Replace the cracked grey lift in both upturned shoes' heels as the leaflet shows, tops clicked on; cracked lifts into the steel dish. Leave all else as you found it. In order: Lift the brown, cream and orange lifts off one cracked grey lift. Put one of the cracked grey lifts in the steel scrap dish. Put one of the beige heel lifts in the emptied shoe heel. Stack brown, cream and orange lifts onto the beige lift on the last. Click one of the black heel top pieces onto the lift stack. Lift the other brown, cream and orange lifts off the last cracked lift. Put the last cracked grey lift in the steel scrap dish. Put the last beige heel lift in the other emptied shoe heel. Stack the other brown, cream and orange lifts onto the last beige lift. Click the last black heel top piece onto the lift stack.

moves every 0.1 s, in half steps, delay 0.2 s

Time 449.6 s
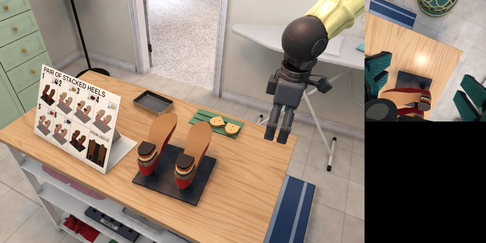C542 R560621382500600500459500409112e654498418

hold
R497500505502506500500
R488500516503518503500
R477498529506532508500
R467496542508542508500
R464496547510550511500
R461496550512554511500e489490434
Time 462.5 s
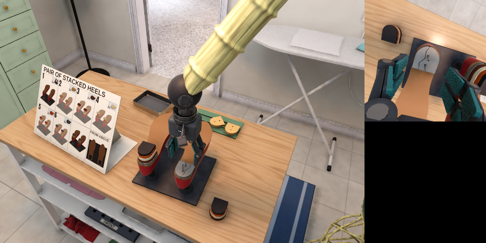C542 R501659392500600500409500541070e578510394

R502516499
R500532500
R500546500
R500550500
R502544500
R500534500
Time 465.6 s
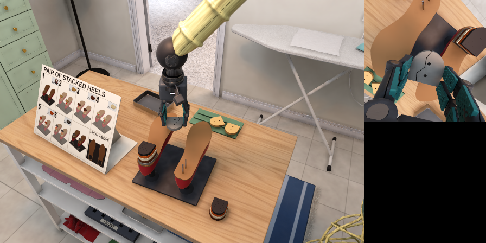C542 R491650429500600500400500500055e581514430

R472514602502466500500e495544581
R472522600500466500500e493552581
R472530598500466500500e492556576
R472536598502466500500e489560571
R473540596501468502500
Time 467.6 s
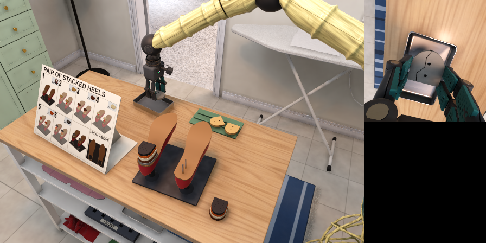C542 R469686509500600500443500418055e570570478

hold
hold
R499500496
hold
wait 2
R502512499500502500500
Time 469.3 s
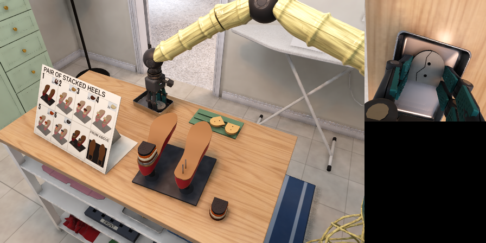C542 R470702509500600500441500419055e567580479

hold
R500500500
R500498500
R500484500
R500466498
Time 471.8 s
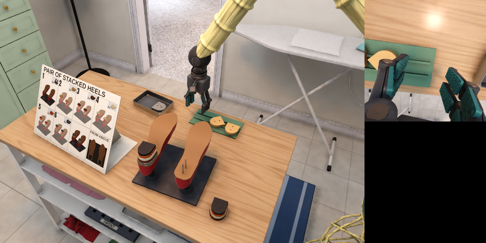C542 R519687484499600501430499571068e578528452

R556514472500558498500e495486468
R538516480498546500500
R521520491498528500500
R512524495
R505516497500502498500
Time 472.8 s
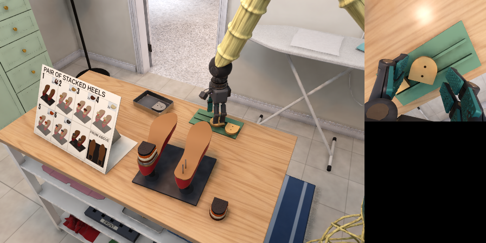C542 R535692477500600500479500598068e575526444

hold
R500502500
hold
R500502500
hold
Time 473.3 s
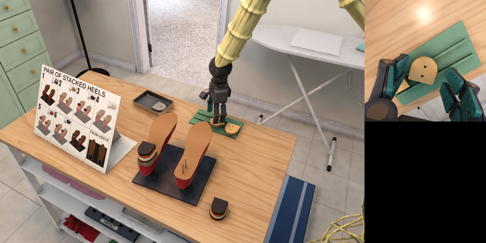C542 R535693477500600500479500598068e575526445

hold
R500516498500500500497
R499532498
R499538498
R499532498
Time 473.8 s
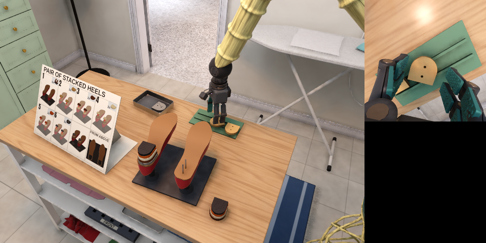C542 R535696477500600500479500598065e573529446

R502518499
R502506499
hold
R500502500500498500483
hold
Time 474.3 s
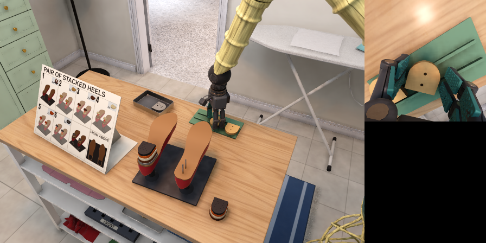C542 R535700477500600500479500598065e571532447

hold
hold
R500498498
R500484498
R500464500
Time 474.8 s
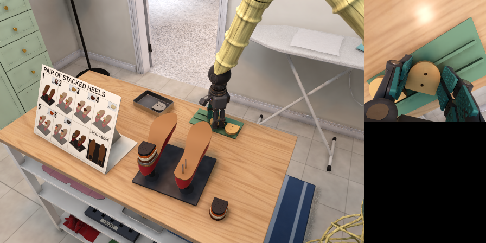C542 R535700477500600500478500597055e571532447

R500442500
R501428496500496500500
R496428491500488500500e539448476
R492434482500482500500e535454475
R485434461500480498500e530454460
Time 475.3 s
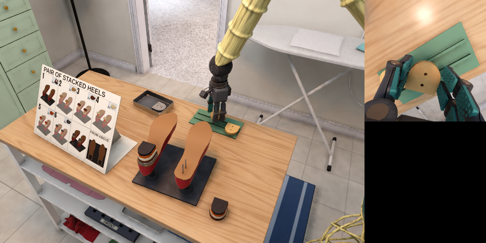C542 R535687476500600500475500597055e579521442

R477430441500480498500
R472426428500476498500
R471428423500474500500
R469436423500474500500
R468444420498474500500
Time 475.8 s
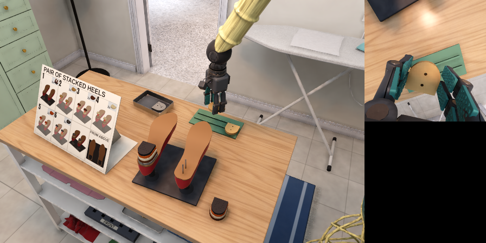C542 R528666460500600501454499589055e587508427

R466456412498474500500e516478459
R463470405498474500500e507486461
R462484402500474500500e494496457
R460494402500476500500
R460500402498476500500
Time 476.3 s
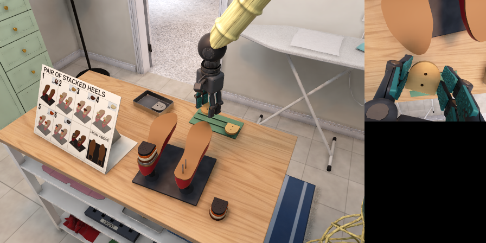C542 R520655439500600501435500576055e589503413

R460502400498474500500
R462502402498474501500e482510465
R462504400498476501500e481512467
R460502400500476500500e480514464
R462504402500476500500e480516462
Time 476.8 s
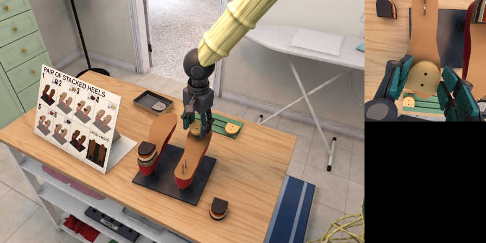C542 R507655410500600500418500557055e584505401

R464508411498478501500
R472514428498482501500
R482520455498488500500
R491524477500494500500
R497518493
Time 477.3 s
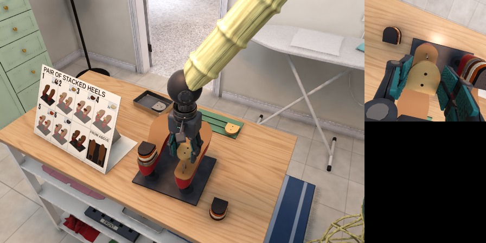C542 R499657389500600501409500542055e578510392

hold
hold
hold
hold
R500506500
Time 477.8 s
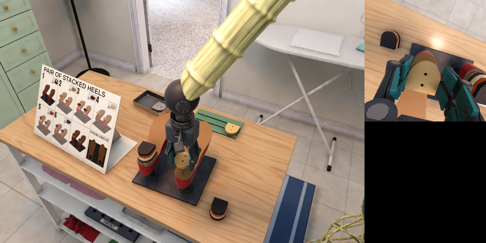C542 R499659388500600501409500541055e577511391

R500510502
R500512502500502500500
R500510500
R500510498
R500512500
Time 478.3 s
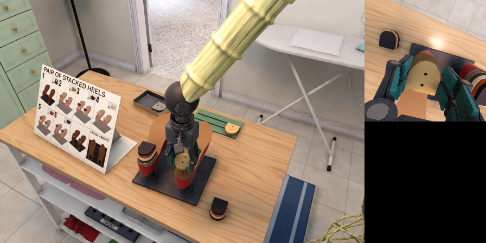C542 R499661388500600500409500541055e576512391

R500514500
R500510500
R500506500
hold
hold
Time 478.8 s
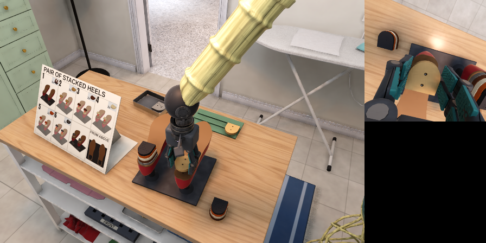C542 R499664388500600501409500541055e575513391

R500514500
R500526500
R500534500
R500534500
R500526500
R500518498500500500511
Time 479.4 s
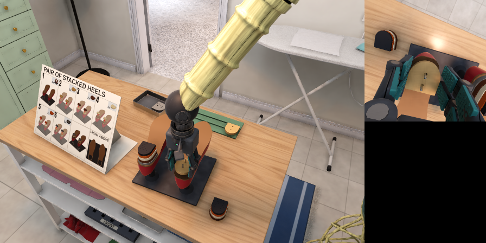C542 R499669388500600501409500541055e571517390

R500510498
hold
hold
R500498500
R500484500e509488513
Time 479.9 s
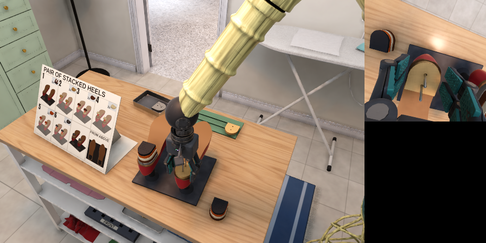C542 R499673388500600501409500541066e570518390

R500464500e521478513
R502444500e534468506
R502432499e541462501
R507434496e541462500
R518450492e538468495
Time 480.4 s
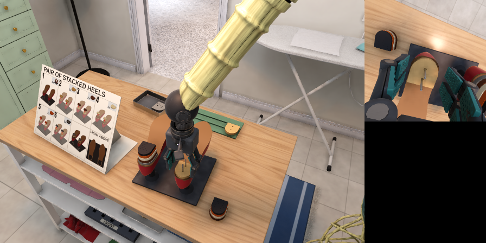C542 R499663388500600501409500541066e576512392

R540478481
R561498469
R579518461500498500500
R586532459
R581552462
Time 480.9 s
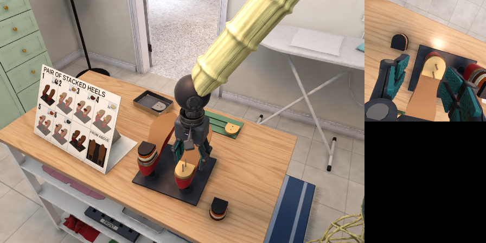C542 R511656382500600501409500541066e586504387

R569568469
R547586476e458532486
R526598486
R512600495
R504590499
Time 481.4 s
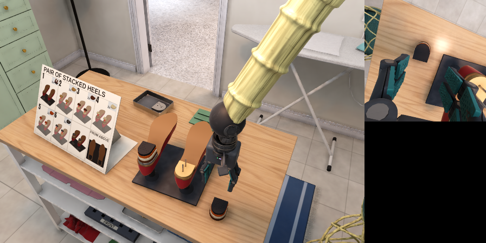C542 R527672374500600501409500541066e579510380

R502568499
R502546500
R500522500
hold
hold
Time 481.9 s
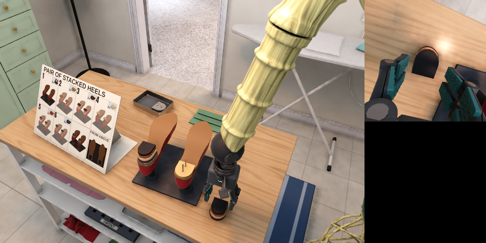C542 R527691374500600501409500541066e568521378

hold
R500514500
R500530500
R502542500
R500546500
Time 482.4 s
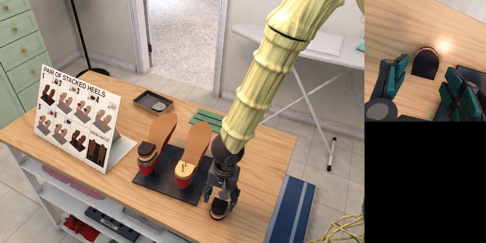C542 R528694374500600501409500541066e566523377

R502542499
R500532498
hold
R500504500
R502502500500500500480
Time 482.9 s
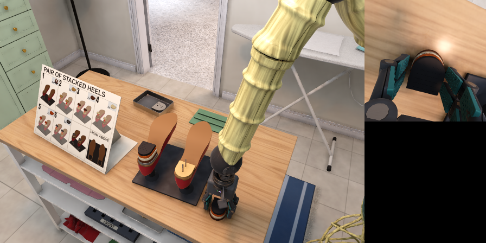C542 R528703374500600501409500541066e560530376

hold
hold
hold
R500498500
R500482500
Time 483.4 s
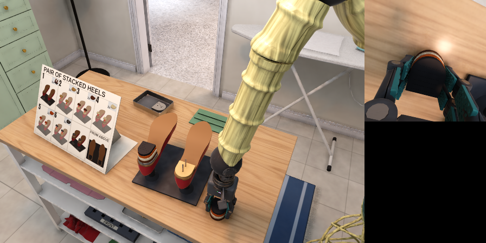C542 R528703374500600501409500541053e560530377

R498462500500500500504
R495436503e539450519
R492414506e554438525
R485402511e562432523
R482400514e565436522
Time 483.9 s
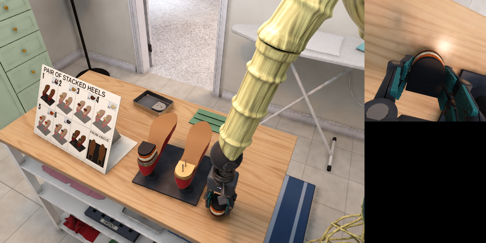C542 R527690375500600501409500541053e569520379

R478398513
R476398515
R466406521
R456420529
R441444539500500500500
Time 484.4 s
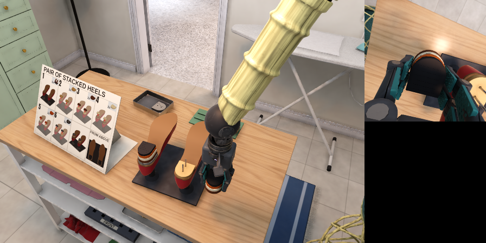C542 R521665378500600500409500541053e586505385

R429470547e484508539
R427496546e466522539
R434514544
R459524527
R481524512
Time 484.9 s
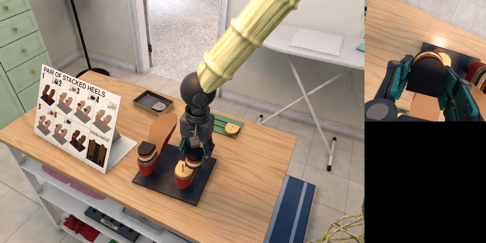C542 R505655390501600500409501541053e581507394

R495516503
hold
hold
R500502498
R500506498
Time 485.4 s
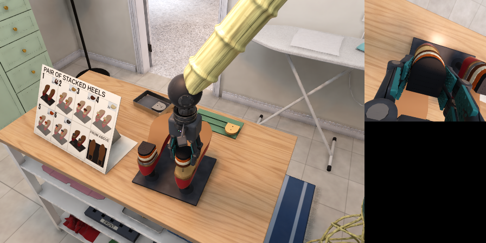C542 R501659393500600500409500541053e578510394

R502510500
R502512500
R502512500
R500512498
R500510498
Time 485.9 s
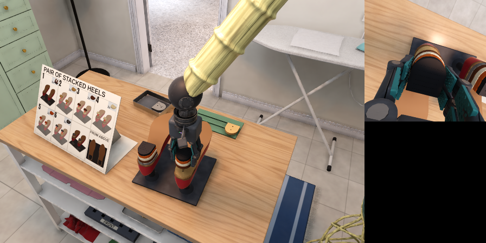C542 R501661393500600500409500541053e577511394

R500510500
R500510500
R500512500
R500512500
R500512500
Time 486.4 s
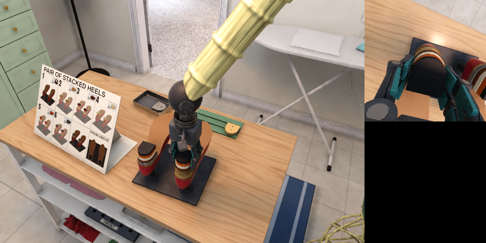C542 R501664393500600500409500541053e575512394

R500510500
R500510500
R500512500
R500512498
R500510498
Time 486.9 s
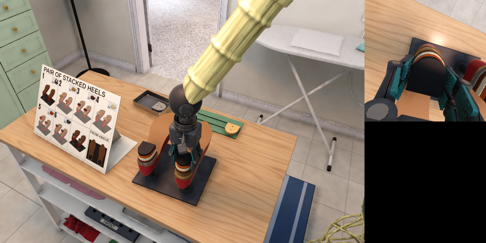C542 R501667393500600500409500541053e574514394

R500510500
R500512500
R500512500
R500510500
R500508500
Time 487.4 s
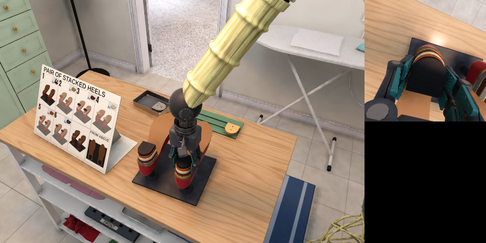C542 R501670393500600500409500541053e572515394

hold
hold
R500502500
hold
hold
hold
R500500500
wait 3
R500502500500500500510
hold
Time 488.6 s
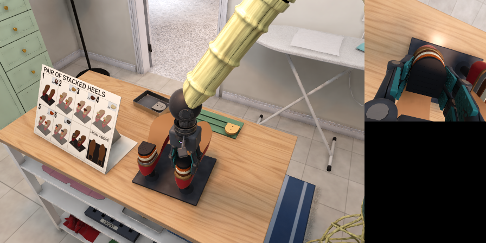C542 R501670393500600500409500541053e572515394

hold
hold
R500498498
R500484498
R500468500
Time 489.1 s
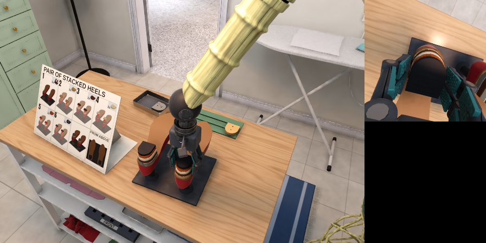C542 R501669393500600500409500541063e572515394

R500454500
R501452496500500500465
R496468489
R492488482
R493500486
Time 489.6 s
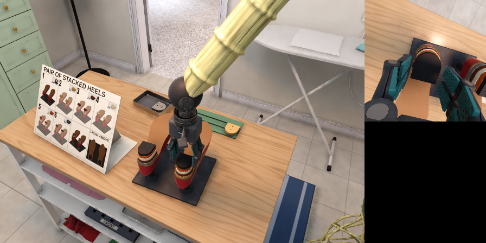C542 R500659391500600500409500541028e578510393

hold
R500508500
R500514500
R500518500
R500522500
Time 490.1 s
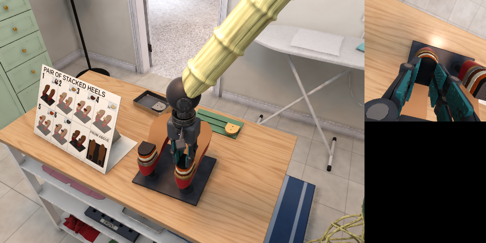C542 R500660390500600500409500541028e577511391

R500528500
R498532500
hold
hold
R500522500
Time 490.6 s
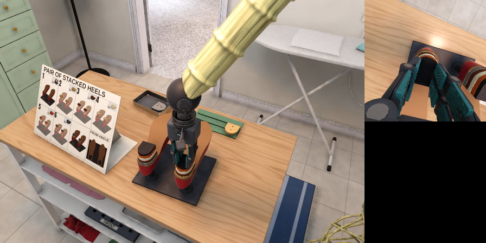C542 R500660390500600500409500541028e576511392

R500508500e501500506
R500492500
R500474500
R500468498
R500476498
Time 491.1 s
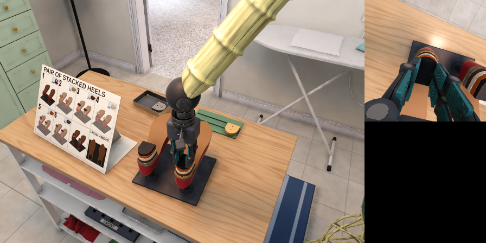C542 R499657390500600500409500541028e579510392

R500490500
hold
hold
R500500500
hold
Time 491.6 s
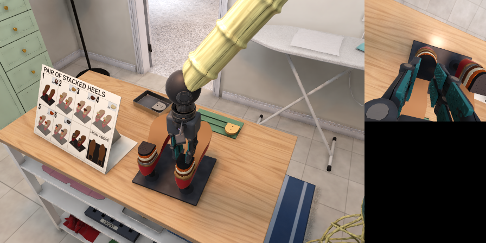C542 R499654390500600500409500541028e580508392

R500502500500500500540
R491502504500500500540
R477500511500500500540
R458500523500500500523
R439498533
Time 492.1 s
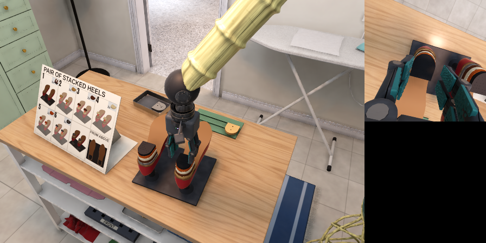C542 R497654391500600500409500541072e579509393

R422498541e462534532
R415498546e459540535
R419500545
R430500537
R446506526
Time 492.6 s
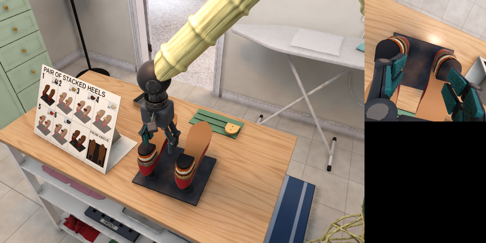C542 R477653402501600500409501541074e569518400

R470514515
R488514505
hold
R500502498
hold
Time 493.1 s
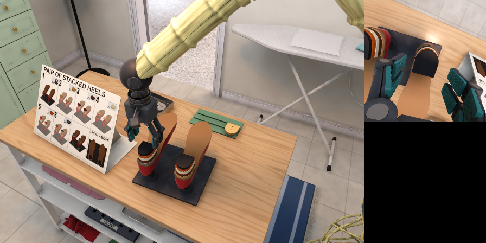C542 R469655406500600500409500541074e564524402

R500502500500500500496
R500512500
R502528500
R502544499
R500554498
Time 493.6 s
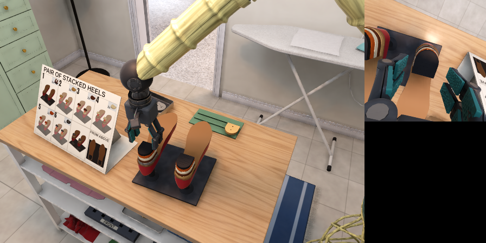C542 R470658406500600500409500541070e563525402

R500552498e480526508
R500542500
R502526500
hold
R500502498
